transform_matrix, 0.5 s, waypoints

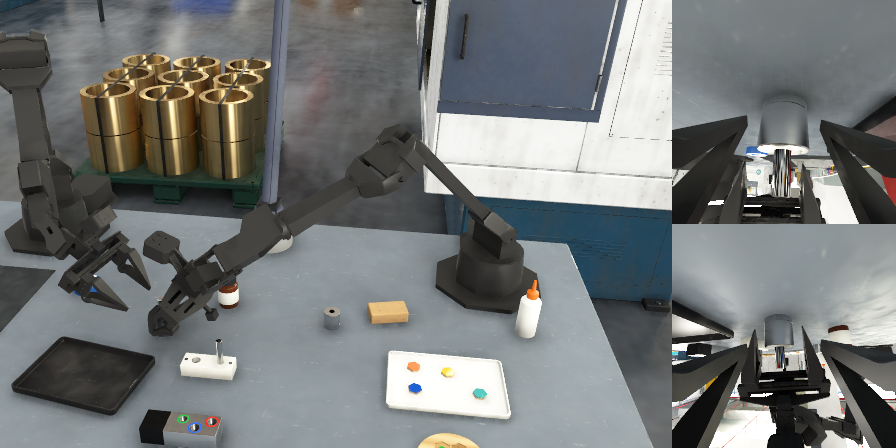R 324 -158 57, 14 82 -55, -98 17 2, 66. L 342 -99 26, -11 -65 -76, 99 -16 -1, 66. Camera 1200 336 724, -87 -14 -48, -17 98 3
right matrix: -0.110 -0.985 0.136 0.324 -0.542 0.174 0.822 -0.158 -0.833 0.017 -0.552 0.057; gripper: 0.066
left matrix: 0.118 0.987 -0.110 0.342 0.746 -0.161 -0.646 -0.099 -0.655 -0.006 -0.756 0.026; gripper: 0.066

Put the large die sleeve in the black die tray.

right matrix: -0.109 -0.985 0.135 0.324 -0.543 0.173 0.822 -0.158 -0.833 0.017 -0.553 0.057
left matrix: 0.120 0.985 -0.124 0.344 0.755 -0.172 -0.633 -0.076 -0.645 -0.018 -0.764 0.055; gripper: 0.048
